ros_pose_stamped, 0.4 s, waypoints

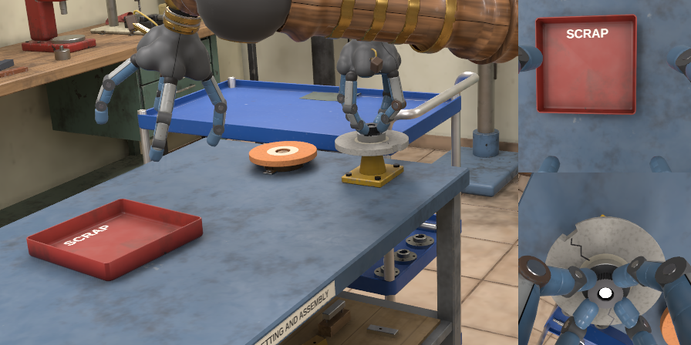R 656 80 115, 0 0 -100, 98 20 0, 31, tips 0 -25 175, 26 -1 176, 2 26 175, -24 1 175. L 651 561 216, 31 17 -93, 84 -51 19, 169, tips 0 95 179, 95 0 179, 0 -94 179, -95 0 179. Camera -637 1204 585, 80 -52 -31, -57 -82 -8
right_pose: {position: {x: 0.6558, y: 0.0797, z: 0.1149}, orientation: {x: -0.633, y: -0.774, z: 0.002, w: 0.000}}
right_gripper: {position: 0.0313}
right_thumb: {thumb_x: 0.0000, thumb_y: -0.0252, thumb_z: 0.1752}
right_index: {index_x: 0.0264, index_y: -0.0015, index_z: 0.1759}
right_middle: {middle_x: 0.0023, middle_y: 0.0257, middle_z: 0.1754}
right_ring: {ring_x: -0.0243, ring_y: 0.0012, ring_z: 0.1753}
left_pose: {position: {x: 0.6506, y: 0.5609, z: 0.2160}, orientation: {x: 0.850, y: 0.494, z: 0.182, w: 0.003}}
left_gripper: {position: 0.1694}
left_thumb: {thumb_x: 0.0000, thumb_y: 0.0949, thumb_z: 0.1791}
left_index: {index_x: 0.0950, index_y: 0.0000, index_z: 0.1790}
left_middle: {middle_x: 0.0000, middle_y: -0.0941, middle_z: 0.1787}
left_ring: {ring_x: -0.0949, ring_y: 0.0000, ring_z: 0.1791}

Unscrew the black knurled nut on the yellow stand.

right_pose: {position: {x: 0.6556, y: 0.0814, z: 0.1162}, orientation: {x: -0.300, y: -0.954, z: 0.000, w: 0.000}}
right_gripper: {position: 0.0164}
right_thumb: {thumb_x: 0.0000, thumb_y: -0.0097, thumb_z: 0.1665}
right_index: {index_x: -0.0022, index_y: -0.0031, index_z: 0.1584}
right_middle: {middle_x: 0.0023, middle_y: -0.0003, middle_z: 0.1593}
right_ring: {ring_x: 0.0017, ring_y: 0.0041, ring_z: 0.1593}
left_pose: {position: {x: 0.6504, y: 0.5614, z: 0.2160}, orientation: {x: 0.850, y: 0.494, z: 0.182, w: 0.003}}
left_thumb: {thumb_x: 0.0000, thumb_y: 0.0946, thumb_z: 0.1784}
left_index: {index_x: 0.0953, index_y: 0.0000, index_z: 0.1786}
left_middle: {middle_x: 0.0000, middle_y: -0.0945, middle_z: 0.1786}
left_ring: {ring_x: -0.0952, ring_y: 0.0000, ring_z: 0.1786}
